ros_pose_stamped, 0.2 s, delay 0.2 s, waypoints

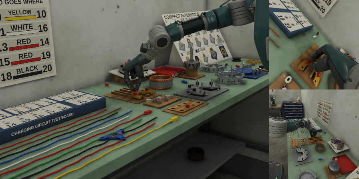R 660 -84 39, -1 0 -100, 96 29 -1, 4, tips 15 37 124, 24 53 125, 6 58 125, -10 43 56, -22 42 51. Base. Camera -178 815 368, 66 -71 -27, -74 -67 -4
pose: {position: {x: 0.6605, y: -0.0845, z: 0.0394}, orientation: {x: -0.594, y: -0.804, z: 0.003, w: 0.003}}
gripper: {position: 0.0041}
thumb: {thumb_x: 0.0152, thumb_y: 0.0366, thumb_z: 0.1237}
index: {index_x: 0.0239, index_y: 0.0532, index_z: 0.1254}
middle: {middle_x: 0.0058, middle_y: 0.0580, middle_z: 0.1253}
ring: {ring_x: -0.0102, ring_y: 0.0427, ring_z: 0.0558}
little: {little_x: -0.0221, little_y: 0.0421, little_z: 0.0507}
base: {forward: 0.0000, left: 0.0000, turn_left: 0.000}

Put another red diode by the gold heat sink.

pose: {position: {x: 0.6608, y: -0.0854, z: 0.0322}, orientation: {x: -0.594, y: -0.805, z: 0.002, w: 0.000}}
gripper: {position: 0.0000}
thumb: {thumb_x: 0.0153, thumb_y: 0.0462, thumb_z: 0.1204}
index: {index_x: 0.0228, index_y: 0.0488, index_z: 0.1235}
middle: {middle_x: 0.0054, middle_y: 0.0513, middle_z: 0.1225}
ring: {ring_x: -0.0103, ring_y: 0.0429, ring_z: 0.0556}
little: {little_x: -0.0214, little_y: 0.0413, little_z: 0.0514}
base: {forward: 0.0001, left: 0.0009, turn_left: 0.000}
